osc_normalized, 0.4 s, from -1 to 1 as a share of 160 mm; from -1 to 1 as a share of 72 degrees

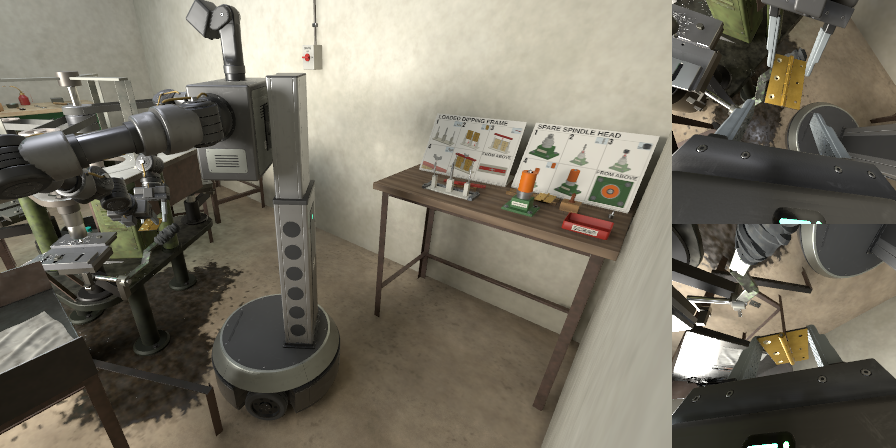R 414 26 782, -11 46 -88, -97 -25 0, 62. L 386 134 825, 17 -65 -74, -97 -25 0, 78. Base. Camera -327 1132 1330, 5 -90 -44, -100 -6 0

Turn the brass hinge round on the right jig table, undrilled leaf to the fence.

[0.000, 0.000, 0.000, 0.000, 0.000, 0.000, -0.03, 0.000, 0.000, 0.000, 0.000, 0.000, 0.000, -0.42, 0.000, 0.000, 0.000]
